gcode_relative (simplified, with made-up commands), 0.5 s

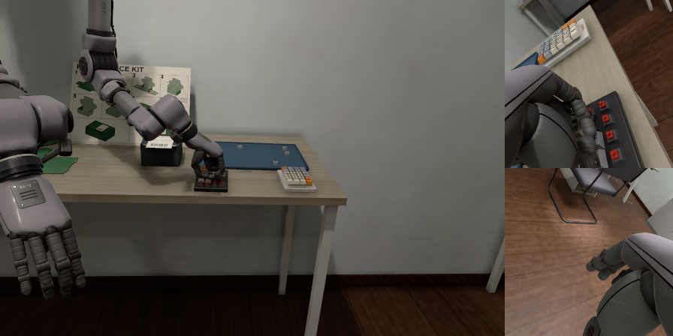R 611 -158 93, 0 0 -100, 100 0 0, 96, tips 15 -12 123, 26 105 124, 5 106 125, -16 106 122, -40 102 103. L 382 323 24, 0 1 -100, -51 -86 -1, 0, tips 15 -40 108, 21 -50 109, 5 -43 74, -11 -40 66, -27 -38 59. Base. Camera 1139 -298 460, -64 67 -38, 70 71 6

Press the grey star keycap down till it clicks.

T2 G91 G1 X0.0 Y0.5 Z-4.7 A0.0 B0.0 C0.0 S0.4
T2 M100 (thumb) 1.1 -4.5 -4.8
T2 M100 (index) -0.5 8.9 -5.5
T2 M100 (middle) 0.0 0.1 -2.3
T2 M100 (ring) 0.1 0.0 -3.1
T2 M100 (little) 0.0 0.0 -2.1
